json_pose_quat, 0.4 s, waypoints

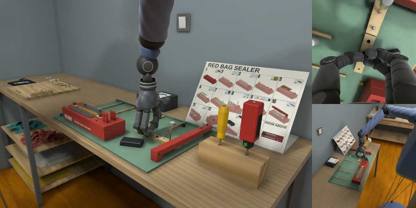R 710 -220 28, 4 2 -100, -91 -42 -5, 0, tips 0 -12 158, 15 12 161, -15 8 159. Camera 260 -917 406, 54 79 -30, 82 -57 0
{"arm": {"position": [0.710, -0.220, 0.028], "rotation": [0.021, -0.843, 0.537, -0.012], "gripper": 0.000, "thumb": [0.000, -0.012, 0.158], "index": [0.015, 0.012, 0.161], "middle": [-0.015, 0.008, 0.159]}}

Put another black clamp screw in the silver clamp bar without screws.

{"arm": {"position": [0.709, -0.220, 0.032], "thumb": [0.000, -0.011, 0.158], "index": [0.015, 0.008, 0.159]}}
